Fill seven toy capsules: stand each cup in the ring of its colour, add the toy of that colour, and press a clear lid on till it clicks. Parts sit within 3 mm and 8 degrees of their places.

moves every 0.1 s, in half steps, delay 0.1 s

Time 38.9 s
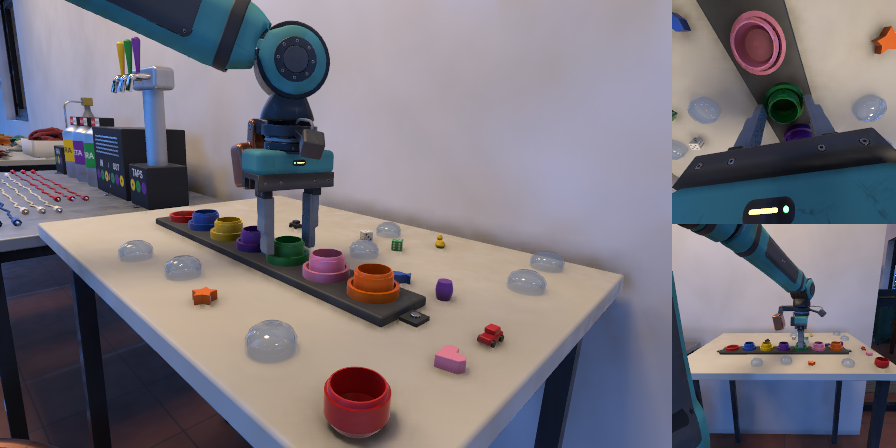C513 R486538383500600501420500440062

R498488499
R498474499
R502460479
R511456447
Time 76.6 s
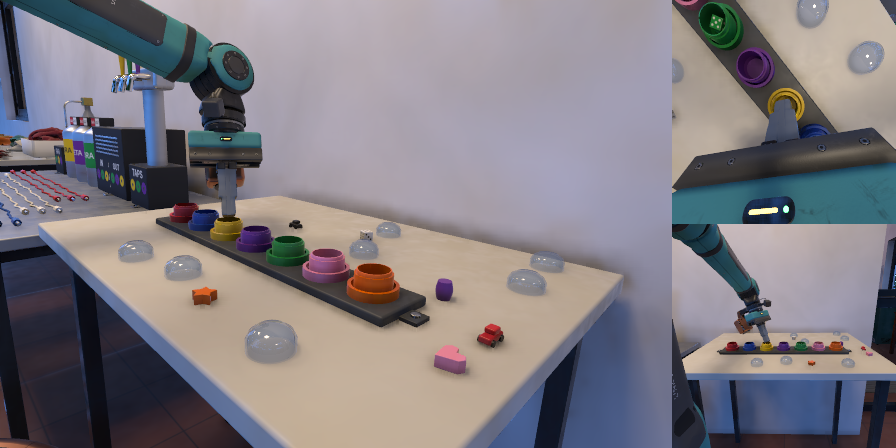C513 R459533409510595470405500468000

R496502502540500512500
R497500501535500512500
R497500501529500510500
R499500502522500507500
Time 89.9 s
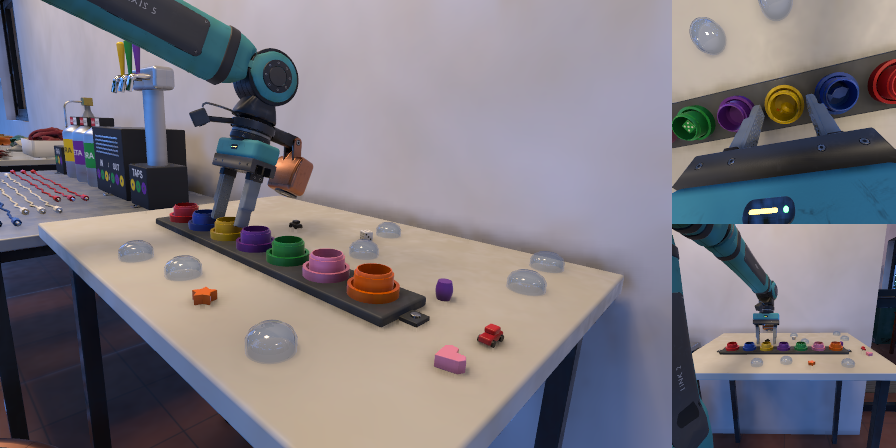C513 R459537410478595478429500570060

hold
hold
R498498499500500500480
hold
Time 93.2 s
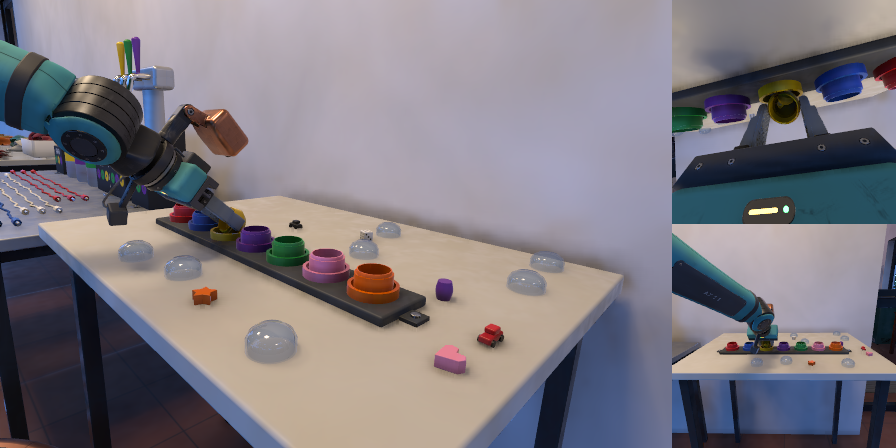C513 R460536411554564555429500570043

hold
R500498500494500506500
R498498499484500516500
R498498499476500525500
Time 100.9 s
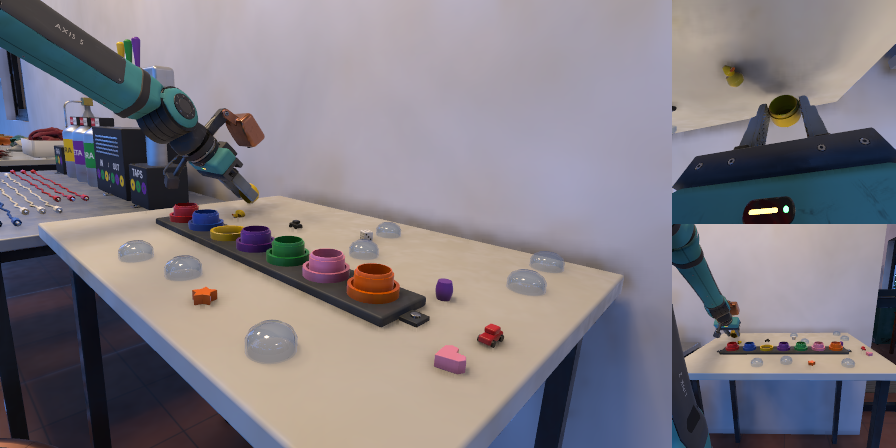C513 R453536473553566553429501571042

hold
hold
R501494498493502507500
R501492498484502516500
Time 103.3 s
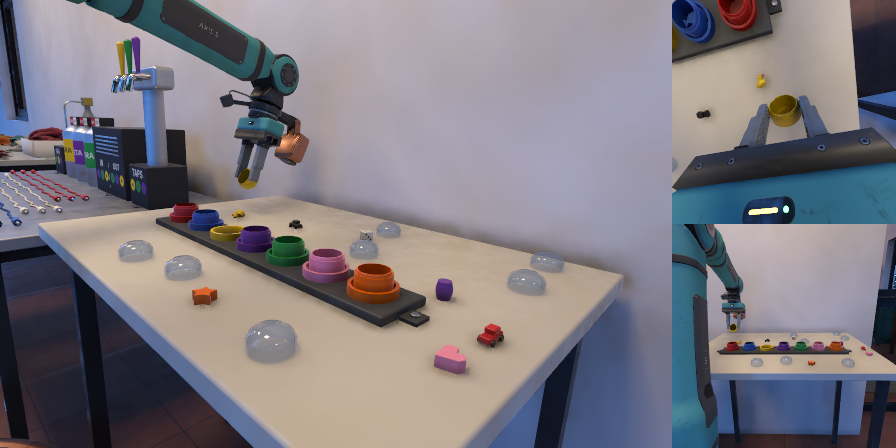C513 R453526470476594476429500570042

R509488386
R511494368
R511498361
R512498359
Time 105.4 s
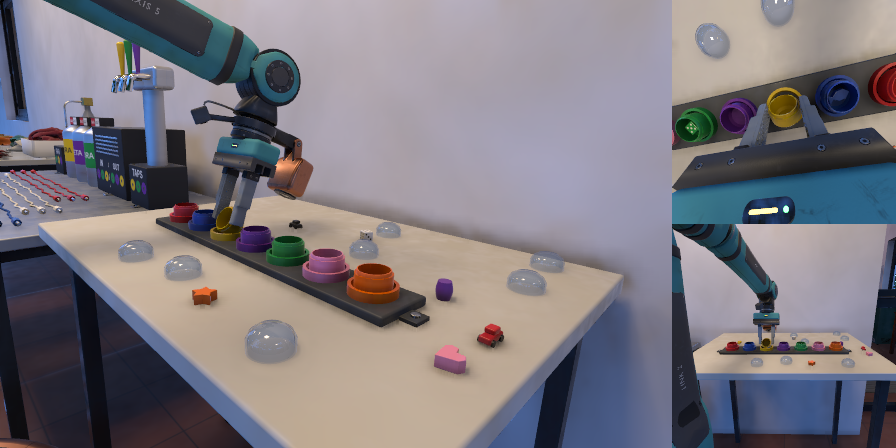C513 R459536409476594476429500570042

hold
R498500499
hold
R498494499
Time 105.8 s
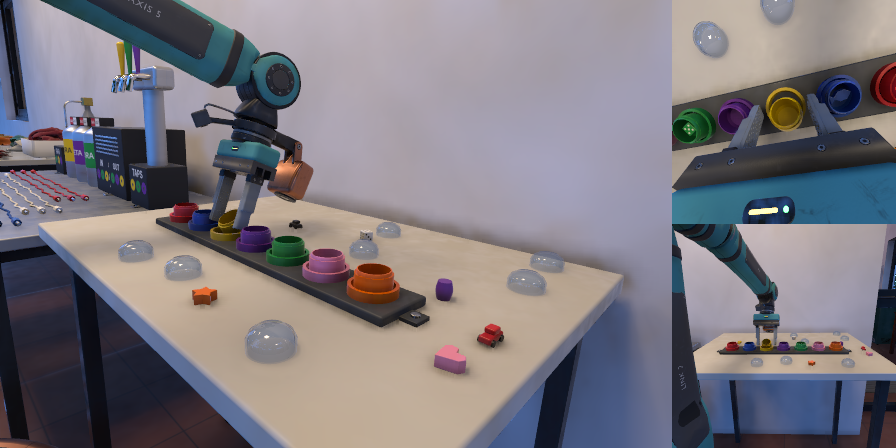C513 R459537409476594476429500570062

R498482499
R498464503501500498500
R496436514503500495500
R492416533508500491500
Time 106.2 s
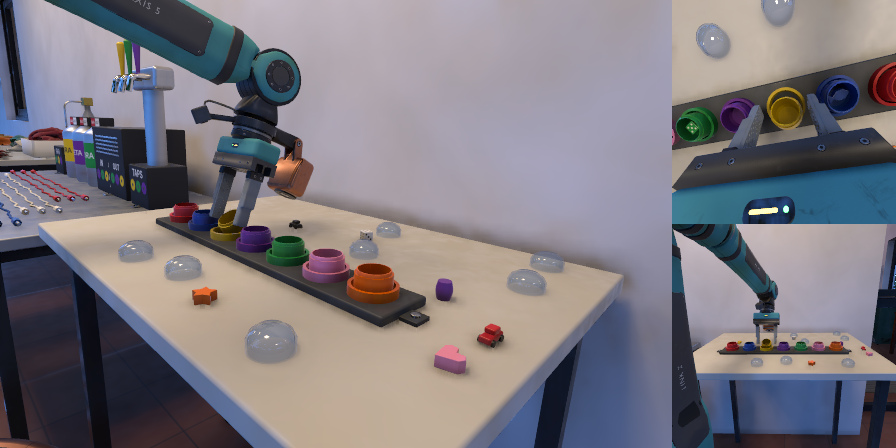C513 R459534409476594476429500570062

R484426567513500487500
R478450601514500486500
R477476624514500486500
R475490635514500486500
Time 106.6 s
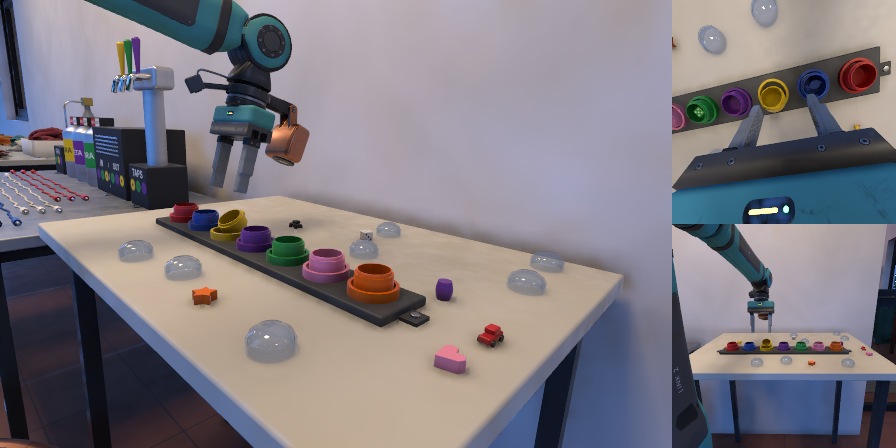C513 R457523418482597482429500570062

R474496636516500487500
R474498636516500487500
R474498636516500487500
R475500635516500487500
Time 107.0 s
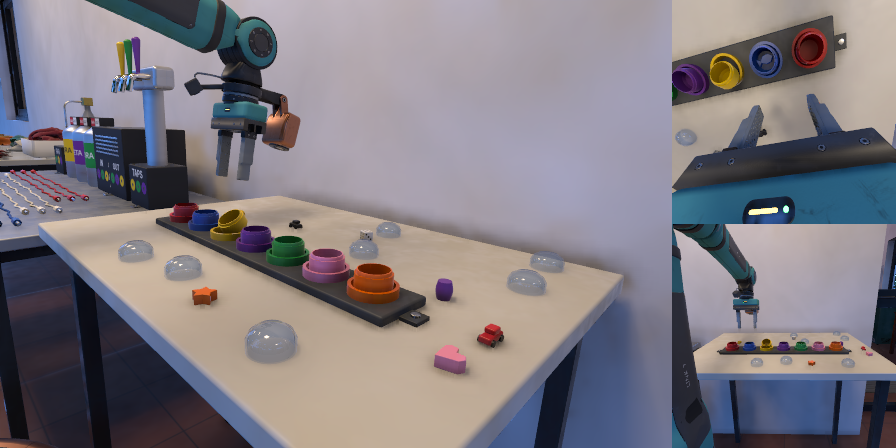C513 R453522443491599490429501570062

R476502623516500487500
R479506606513500487500
R485510577510500492500
R491516547
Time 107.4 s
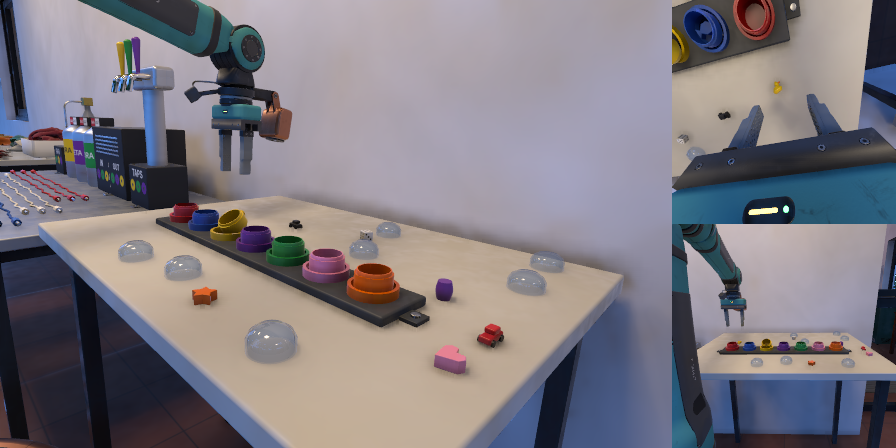C513 R449523463499600498429501570062

R496510521504500498500
hold
hold
hold
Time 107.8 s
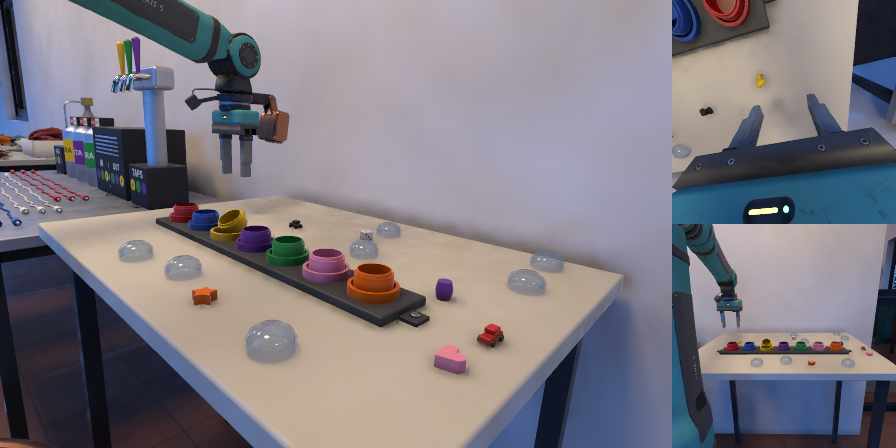C513 R448524468500600500429500570062

hold
R503504492500504500500
R506508484500508500474
R507510483500520500500
R504508486500532500500
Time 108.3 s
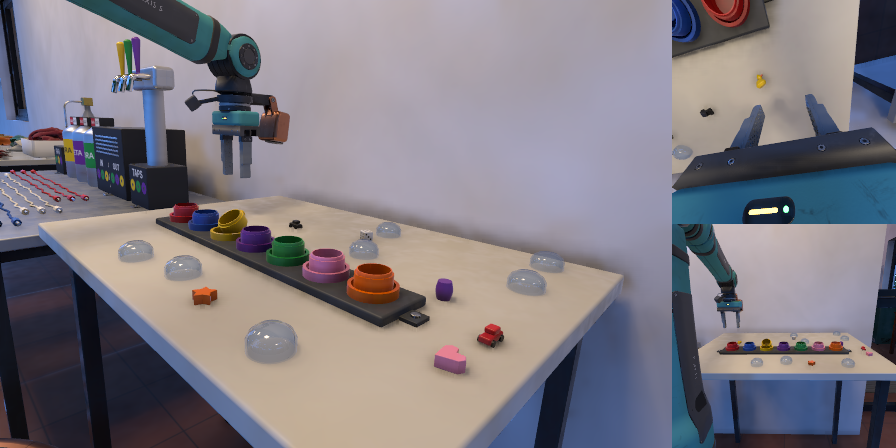C513 R449525467500600500431500572037

R502504489500542500500
R501502491500546500500
R501502491500548500500
R503502492501548498500
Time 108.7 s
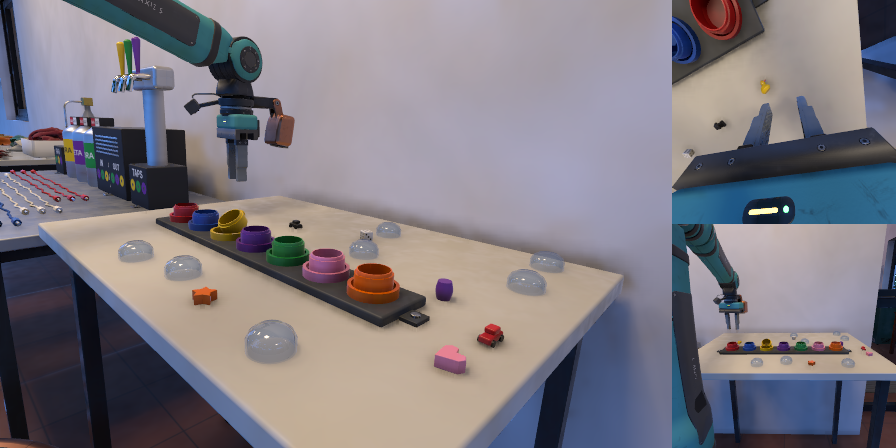C513 R450527465500600500449500586036

R502502494501550498500
R502502494500550500500
R502502494500550500500
R503504492500548500500
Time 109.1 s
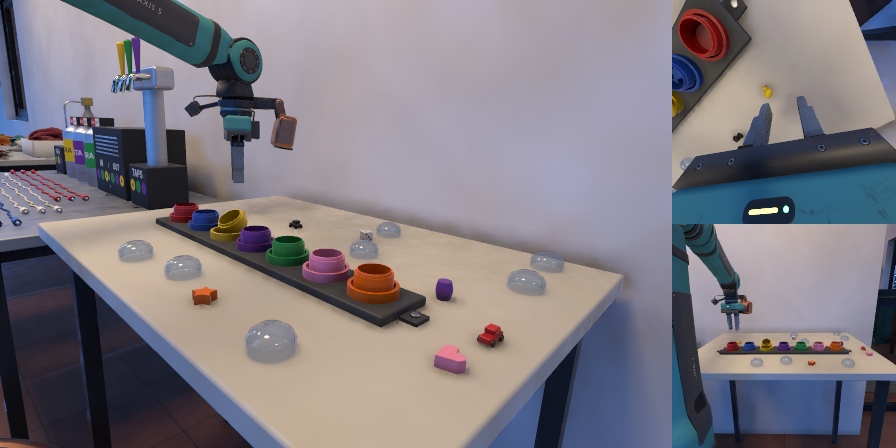C513 R450527464500600500476500597036

R501504491500548500500
R501504491500548500500
R500502493500548500500
R502502494500548500500
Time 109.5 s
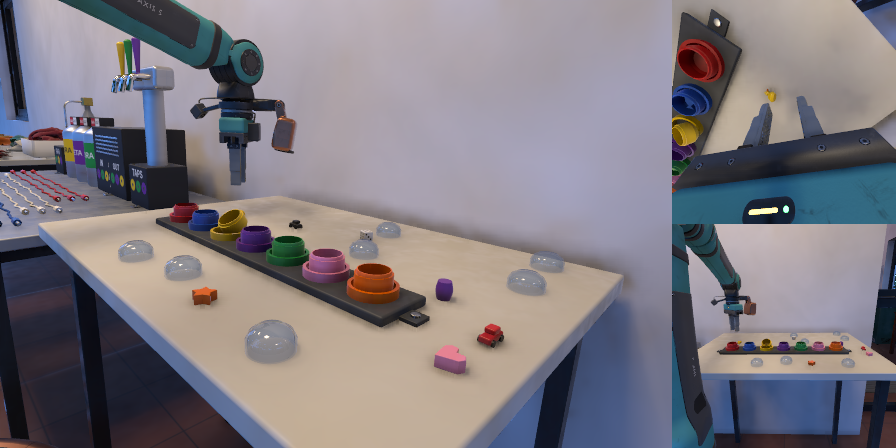C513 R451528463500600500504500600036

R502502494500548500500
R502504494500550500500
R500504493500550500500
R500504493500550500500
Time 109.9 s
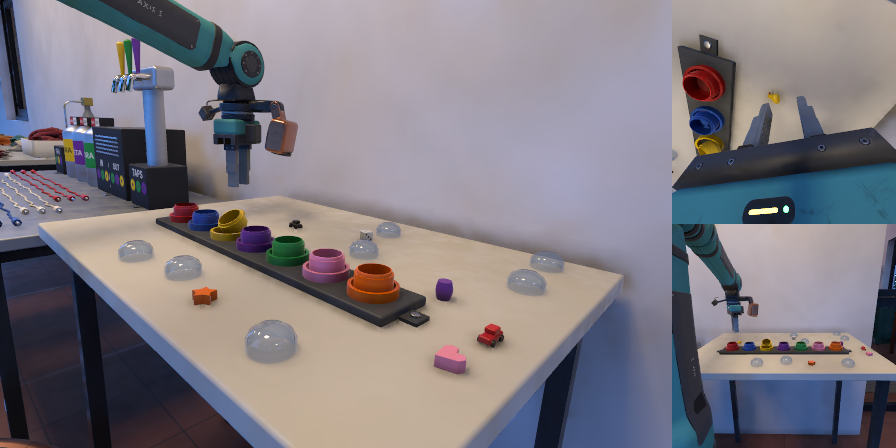C513 R451529462500600500529500596036

R502502494500548500500
R502502494500548500500
R502504494500548500500
R502504494500548500500
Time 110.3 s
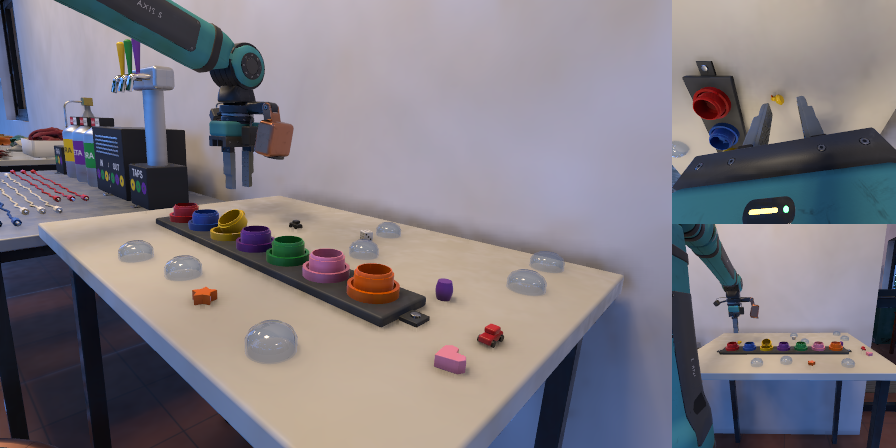C513 R451530461500600500558500582036

R502504494500548500500
R502504494500548500500
R500504493500550500500
R500504493500550500500
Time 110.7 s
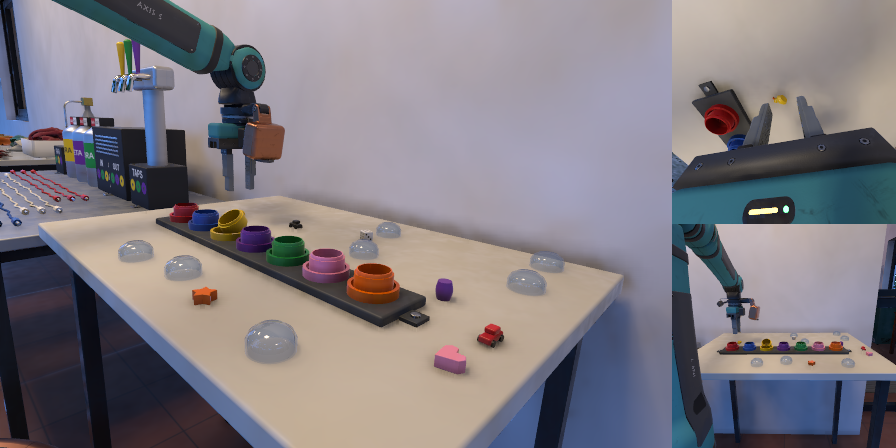C513 R452531460500600500576500565036

R500504493500550500500
R502506494500548500500
R502506494500548500500
R501506496500548500500
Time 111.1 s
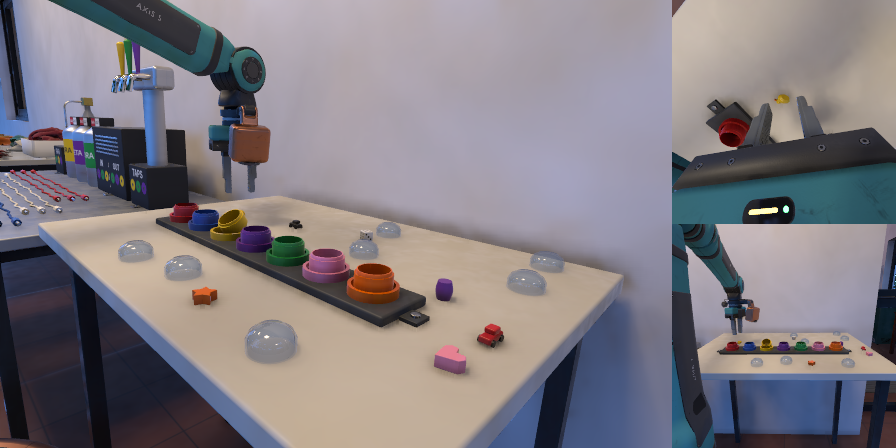C513 R452532459500600501592500540036

R501504496500548500500
R501504496500548500500
R501504496500548500500
R501506496500548500500
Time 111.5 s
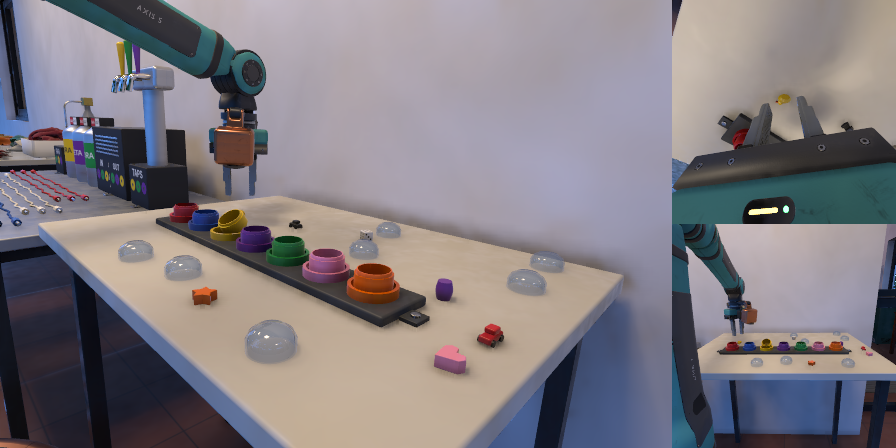C513 R453534459500600500600500510036

R499506497500548500500
R499508497500546500500
R499524497500538500500
R499542497500526500500
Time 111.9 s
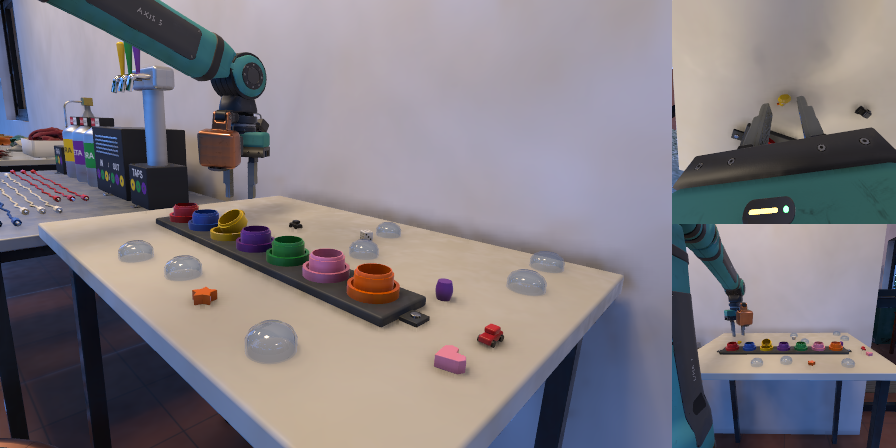C513 R453535458500600500598500482036

R499550497
R498542499
R498524499
hold
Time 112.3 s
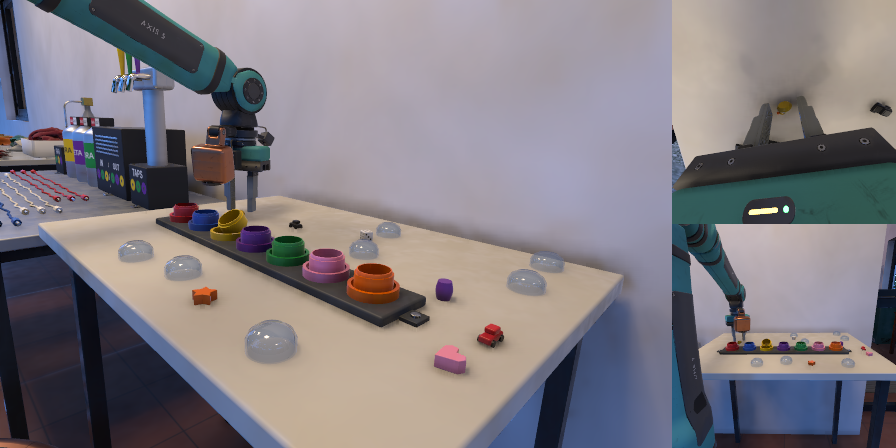C513 R453542458500600500596500474036

R498502499
hold
R498498499500500500482
hold
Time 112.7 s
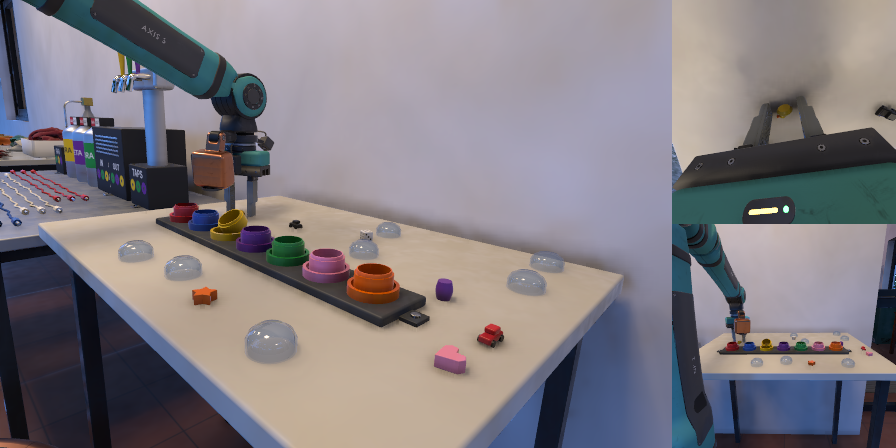C513 R453544458500600500597500474036

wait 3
R498498499500500500496
hold
hold
R498484499498500499500
R498472499494498501500
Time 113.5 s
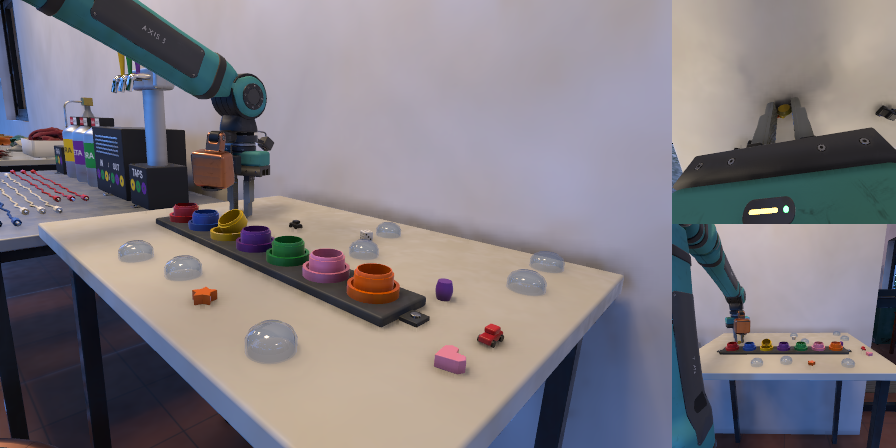C513 R453543458500600500596500474021

R498466499485492504500
R499470497474484507500
R501474498464480507500
R499474497460478507500
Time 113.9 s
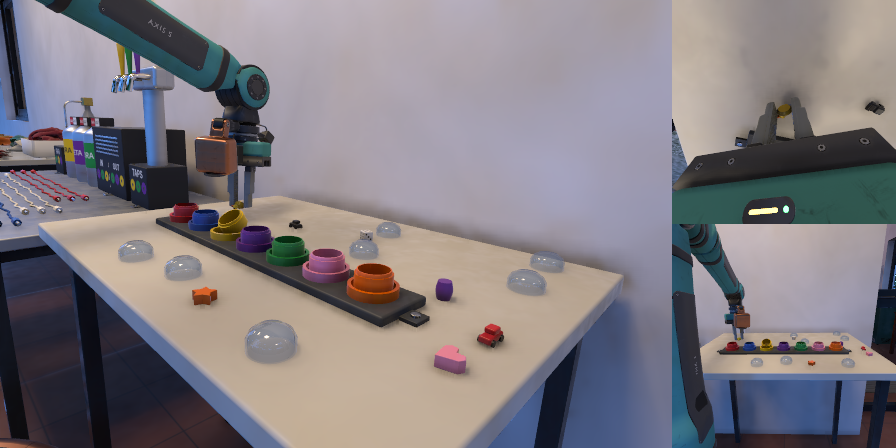C513 R453539458498600491598500479021

R498474499458476506500
R498474499459476504500
R498474496459476504500
R497476493458478501500
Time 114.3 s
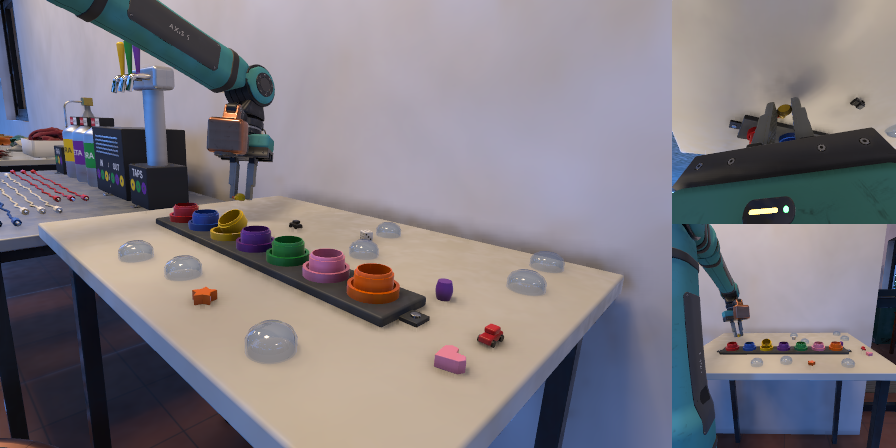C513 R453535458498594467600500493021

R495484489458478501500
R493494488458476498500
R495506489458476498500
R496514492457476496500
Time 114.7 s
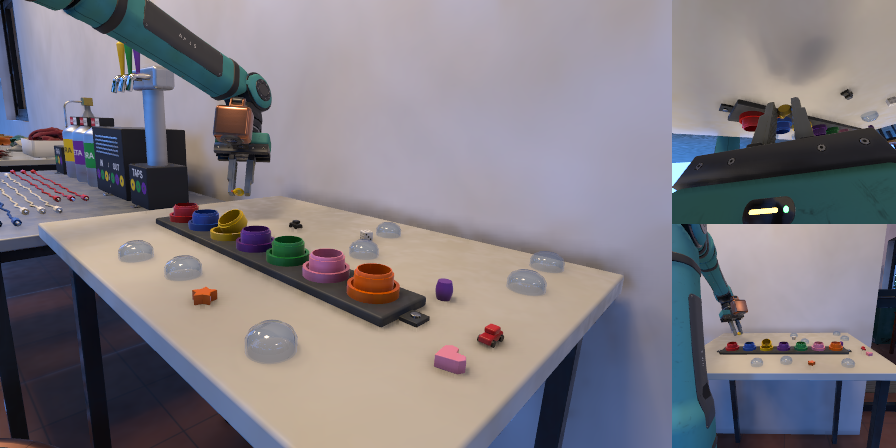C513 R452533457503584446600500506021

R499520494460478495500
R498520496464480493500
R499516497468482493500
R498516499474484495500
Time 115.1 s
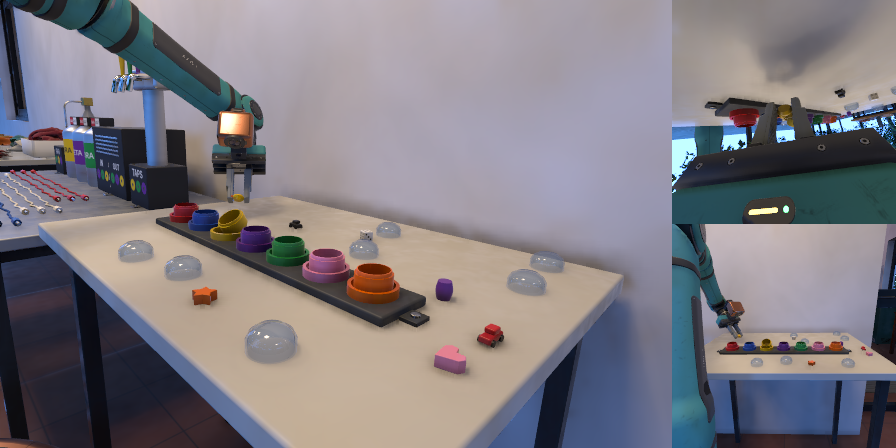C513 R452536456514569429598500519021

R498520499482490495500
R499524497488494497500
R499524497
R499520497
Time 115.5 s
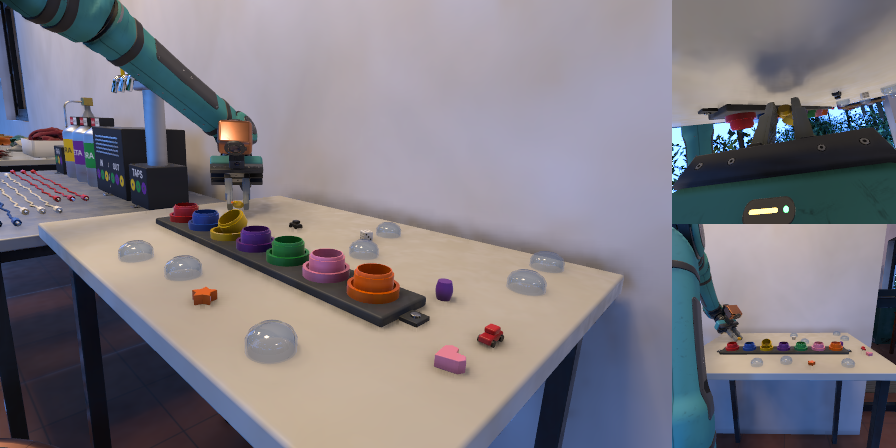C513 R452540456520561423597500525021

R498512499
R498504499500500500515
hold
hold
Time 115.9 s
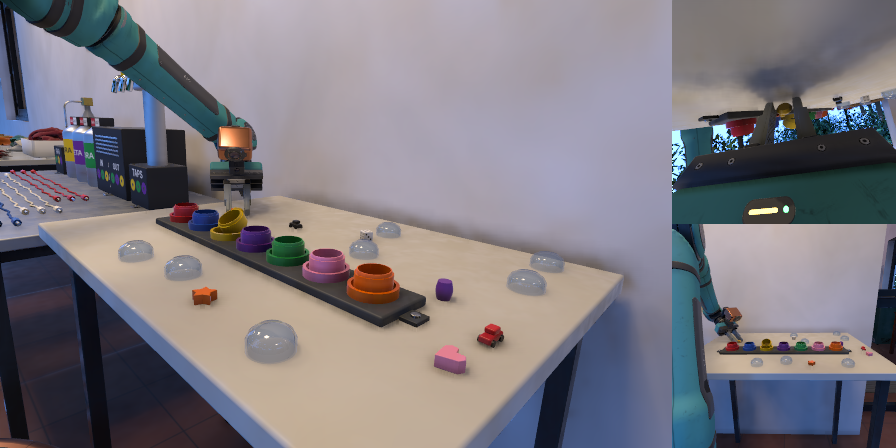C513 R452542456520560423597500525035

hold
R499496497
R499486497502500501500
R499474497506500502500
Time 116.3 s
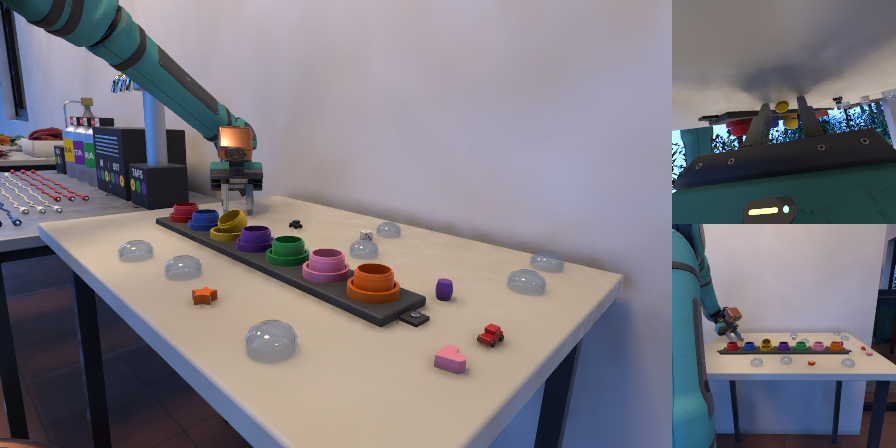C513 R452542456520560423597500525036

R500472500517500504500
R500476500529500507519
R498482499538500508500
R499482497544500510500
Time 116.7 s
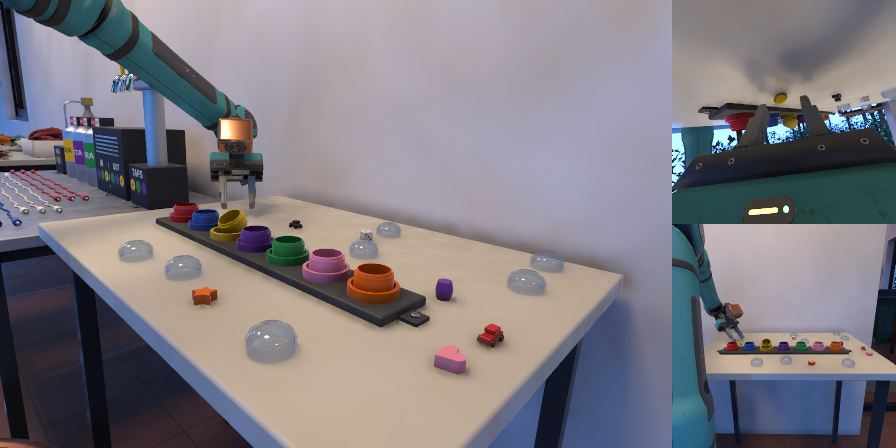C513 R452538456518570431597500525055

R499482497545500511500
R501482498545500511500
R500482500545498511500
R500482500545500511500
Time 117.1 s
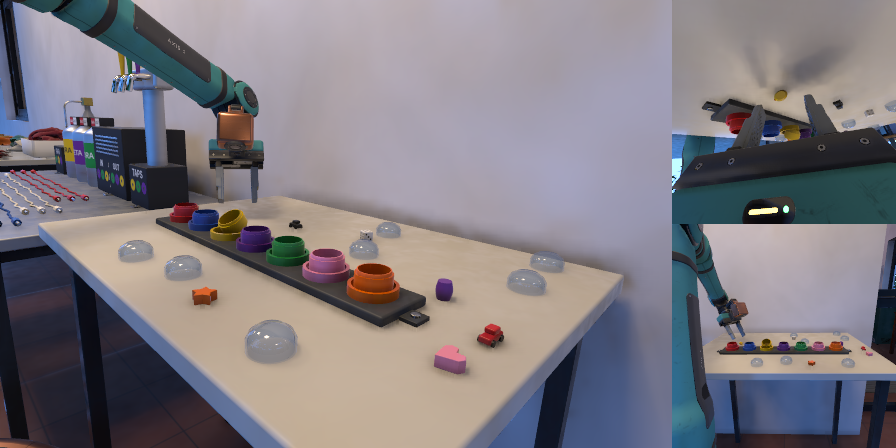C513 R452536456513587452597500525055

R498482499545500511500
R498482499545500511500
R498486499545500511500
R497488501545500511500
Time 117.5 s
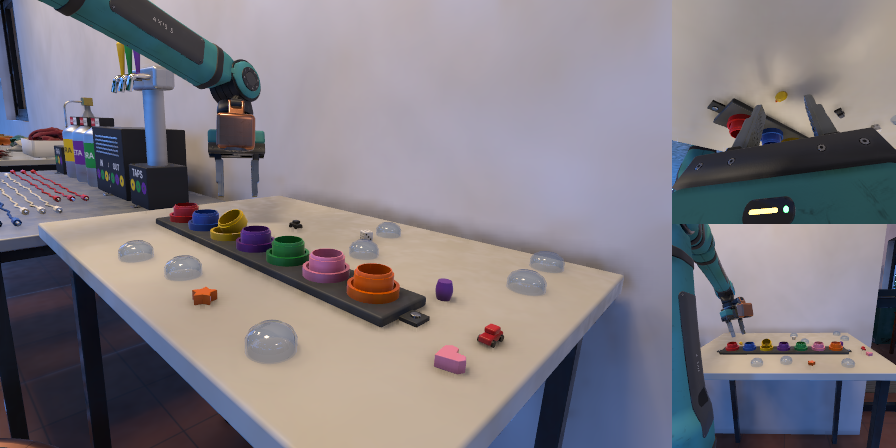C513 R452533456507596473597500525055

R499496502541500511500
R499502502535500509500
R500508500524500507500
R498510499517500504500
